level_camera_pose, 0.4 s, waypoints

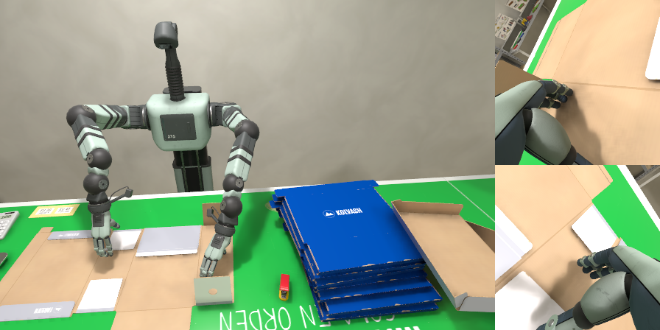R -451 700 677, -1 96 29, 5 29 -96, 81, tips 16 -9 104, 18 89 104, 3 90 106, -11 90 102. L -116 760 616, -1 100 -2, 46 2 89, 81, tips 13 21 98, 18 -99 98, 4 -100 99, -11 -100 97. Base. Camera 766, -1 53 85, 100 1 0
R387675419499596529505529404081t500500500i500500500m500500500r500500500 L471690404499600498546502589081t500500500i500500500m500500500r500500500 B500500500

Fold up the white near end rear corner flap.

R387675419499596529505529404028t536593461i504529480m500537483r496526485 L471692404500600500546500589081t499499500m499501501
